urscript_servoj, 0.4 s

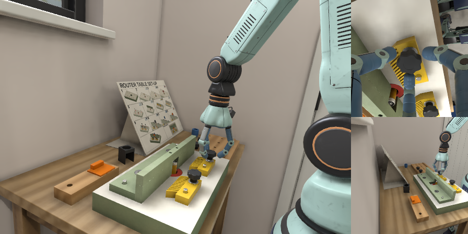R joints 30 -4 139 10 36 -163, 233 -143 67, 1 0 -100, -58 82 0, 41, tips 0 -29 146, 25 14 146, -25 14 147. Torso joints 171. Base. Camera 167 481 312, 29 -93 -23, -94 -32 10
servoj([0.5320, -0.0738, 2.4236, 0.1730, 0.6277, -2.8505])
rq_move(181)
set_thumb([0.000, -0.029, 0.146])
set_index([0.025, 0.014, 0.146])
set_middle([-0.025, 0.014, 0.147])
set_torso([0.171])
set_base([0.000, 0.000, 0.0000])

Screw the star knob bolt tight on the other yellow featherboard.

servoj([0.5338, -0.0722, 2.4221, 0.1763, 0.6299, -2.8548])
rq_move(214)
set_thumb([0.000, -0.018, 0.146])
set_index([0.015, 0.008, 0.146])
set_middle([-0.015, 0.008, 0.147])
